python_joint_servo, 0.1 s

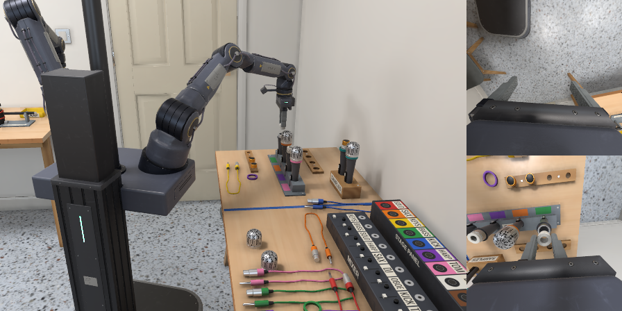R joints 6 60 -51 46 26 75 34, 592 -469 180, 0 0 -100, 94 33 0, 29. L joints 24 3 -5 105 -19 63 -22, 337 427 287, 0 0 -100, 0 100 0, 110. Torso joints 536. Base. Camera -1109 -692 734, 89 23 -38, 25 -97 0
right.servo_j([0.099, 1.045, -0.886, 0.808, 0.459, 1.303, 0.587])
right.gripper.move(0.029)
left.servo_j([0.423, 0.053, -0.087, 1.832, -0.336, 1.105, -0.380])
left.gripper.move(0.110)
torso.move(0.536)
base.move(0.000, 0.000, 0.000)

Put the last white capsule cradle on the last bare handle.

right.servo_j([0.101, 1.052, -0.882, 0.817, 0.461, 1.287, 0.585])
right.gripper.move(0.017)
